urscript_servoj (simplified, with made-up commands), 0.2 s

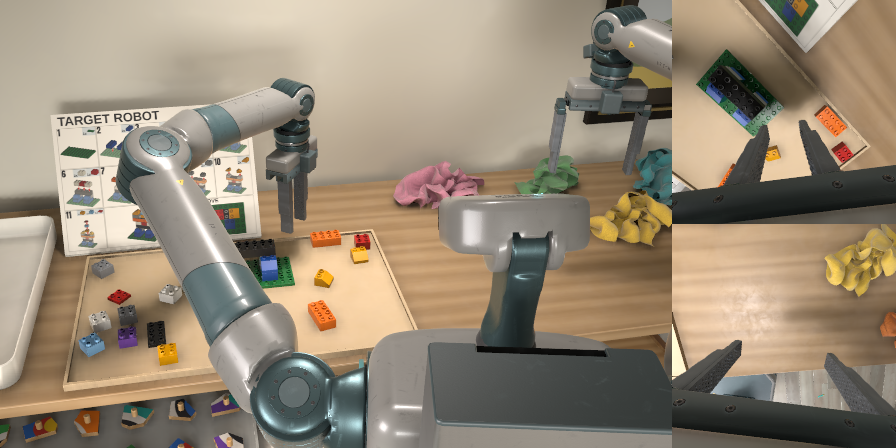R joints 134 29 -121 72 -53 97 -146, 654 -260 259, 0 0 -100, 0 -100 0, 128. L joints 121 38 -116 82 114 -88 105, 672 303 111, 0 0 -100, 92 -38 0, 46. Torso joints 447. Base. Camera -571 167 859, 85 3 -52, 4 -100 1
right: servoj([2.3443, 0.5098, -2.1138, 1.2490, -0.9198, 1.6884, -2.5491])
right: rq_move(0)
left: servoj([2.1063, 0.6704, -2.0269, 1.4244, 1.9887, -1.5358, 1.8298])
left: rq_move(163)
set_torso([0.447])
set_base([0.000, 0.000, 0.0000])

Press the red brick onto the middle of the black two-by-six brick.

left: servoj([2.0386, 0.5620, -1.9819, 1.3400, 1.9814, -1.5253, 1.5255])
set_base([0.000, 0.000, -0.0002])
